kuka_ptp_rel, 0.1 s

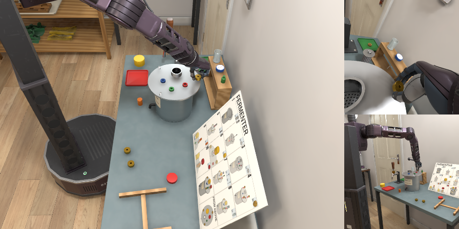R joints 84 69 -133 79 -130 7 -123, 475 -442 944, 0 1 -100, 100 -5 0, 22, tips 12 19 105, 21 53 106, 5 54 106, -8 34 56, -18 33 50. Torso joints 839. Base. Camera -65 -1129 1722, 34 55 -76, 86 -51 1

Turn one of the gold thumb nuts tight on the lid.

PTP_REL {A1 -3.35, A2 0.75, A3 5.22, A4 0.90, A5 -3.14, A6 3.50, A7 3.73}
GRIP(4.9)
SET_thumb({thumb_x 1.0, thumb_y 6.9, thumb_z -2.1})
SET_index({index_x -0.9, index_y -2.6, index_z -1.0})
SET_middle({middle_x 0.0, middle_y -3.4, middle_z -1.1})
SET_ring({ring_x 0.0, ring_y 0.0, ring_z -2.0})
SET_little({little_x 0.0, little_y 0.0, little_z -1.0})
